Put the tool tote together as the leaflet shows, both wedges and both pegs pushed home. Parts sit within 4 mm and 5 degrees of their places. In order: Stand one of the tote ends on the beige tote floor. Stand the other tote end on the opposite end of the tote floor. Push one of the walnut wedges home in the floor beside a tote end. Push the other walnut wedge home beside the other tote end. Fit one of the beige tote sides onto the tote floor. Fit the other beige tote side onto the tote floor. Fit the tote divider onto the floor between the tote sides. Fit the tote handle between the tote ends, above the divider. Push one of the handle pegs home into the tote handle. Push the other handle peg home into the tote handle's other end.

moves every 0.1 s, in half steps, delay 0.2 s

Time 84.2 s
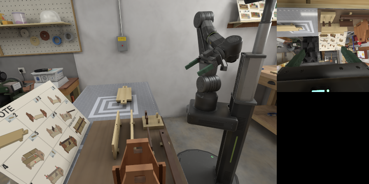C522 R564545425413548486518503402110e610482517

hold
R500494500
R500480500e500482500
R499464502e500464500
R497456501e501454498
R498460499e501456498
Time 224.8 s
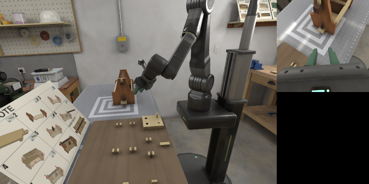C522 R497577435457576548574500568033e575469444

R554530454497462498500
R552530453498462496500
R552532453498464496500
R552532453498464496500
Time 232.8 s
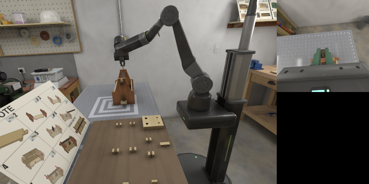C522 R464558544497579562600500505012e545478475

R502506497504500500500
R502508497
R503506499
R503506499
R504506498
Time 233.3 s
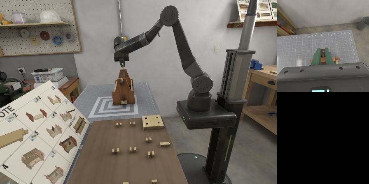C522 R464559543497577563600500505012e545479475

hold
hold
R503498499
hold
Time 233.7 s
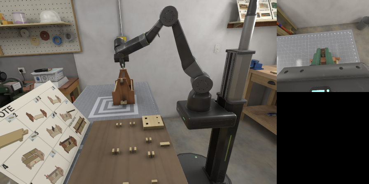C522 R464560543497577563600500505012e544479475

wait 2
R503504499
R503508499502500501500
R501514498
R502516497
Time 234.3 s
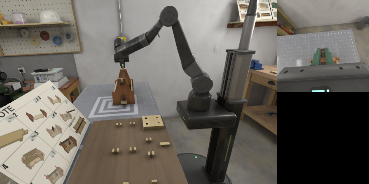C522 R464562543496577563600500505012e544479475

R504516498
R503514499
R503512499
R503510499
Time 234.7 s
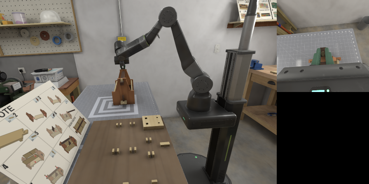C522 R464565543496577564600500505012e542480475

hold
hold
R503504499500500500520
hold
hold
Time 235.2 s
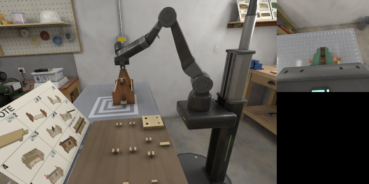C522 R464566543496577564600501505012e542480475

R503502499
hold
hold
hold
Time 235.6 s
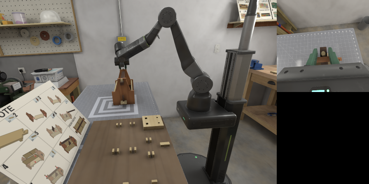C522 R464567543496577564600501505032e542480475

R503478492
R505456484500500500510
R521432471
R542422461500500500529
R565426454
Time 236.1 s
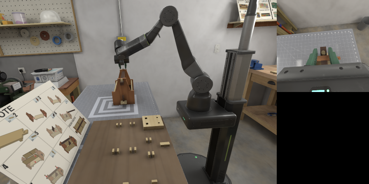C522 R466559540496577564600501505032e547477473

R578440453500500500538
R567458462
R548472474
R523486486
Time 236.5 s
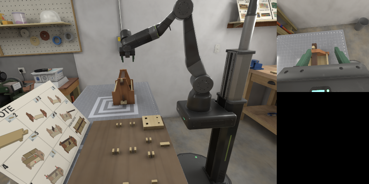C522 R480546531495577564600501506070e564470468

hold
hold
R502500501
hold
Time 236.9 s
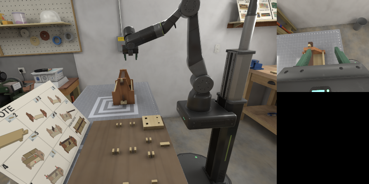C522 R483544529496577564600501506070e568469467

hold
R503498499
hold
hold
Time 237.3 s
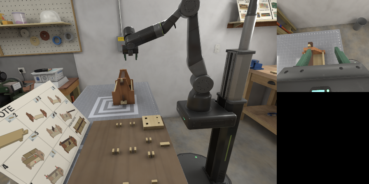C522 R483544529496577564600501506070e568469467

hold
hold
hold
hold
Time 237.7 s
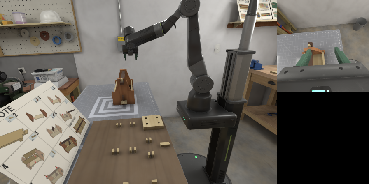C522 R483544529496577564600501506070e568469467

done
